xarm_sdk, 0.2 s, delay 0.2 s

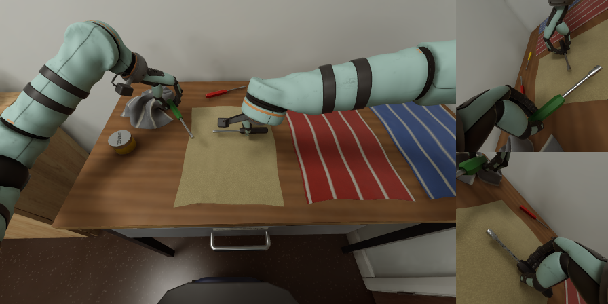R 560 -53 152, 0 0 -100, 100 1 0, 11, tips 12 28 104, 17 51 105, 4 52 105. L 619 159 193, 1 0 -100, -60 80 0, 12, tips 12 -28 104, 17 -52 105, 3 -53 105. Base. Head 0 39. Camera 213 0 523, 59 0 -81, 0 -100 0
right.set_servo_cartesian([560.0, -53.3, 151.5, 179.9, -0.2, 90.5])
right.set_gripper_position(120)
right.move_thumb(11.9, 27.5, 104.0)
right.move_index(17.2, 51.2, 105.0)
right.move_middle(4.0, 51.9, 104.6)
left.set_servo_cartesian([619.3, 159.5, 192.8, -179.8, 0.4, -143.0])
left.set_gripper_position(125)
left.move_thumb(11.8, -28.0, 103.6)
left.move_index(17.3, -51.6, 104.6)
left.move_middle(3.3, -53.3, 104.6)
base.move(0.0, 0.0, 0.0)
head.move(-0.1, 39.0)

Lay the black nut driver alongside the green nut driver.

right.set_servo_cartesian([561.5, -51.5, 139.0, 179.8, -0.2, 91.4])
right.set_gripper_position(0)
right.move_thumb(13.9, 46.9, 96.2)
right.move_index(16.8, 38.8, 100.4)
right.move_middle(4.1, 46.8, 102.6)
left.set_servo_cartesian([616.7, 159.4, 192.9, -179.8, 0.3, -140.2])
left.set_gripper_position(0)
left.move_thumb(13.9, -45.7, 96.7)
left.move_index(16.9, -40.3, 100.6)
left.move_middle(3.7, -48.2, 102.5)
base.move(0.2, -0.1, 0.0)
